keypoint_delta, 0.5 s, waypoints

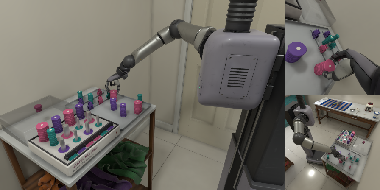R -164 454 954, 0 100 1, -98 0 20, 35, tips 13 15 104, 20 62 105, 5 63 105, -8 34 54. Base. Camera 521, 0 45 89, 100 -1 0

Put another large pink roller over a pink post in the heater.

R500476499484500503514500497t501518497i499491499m500491498r500500496 B500500500
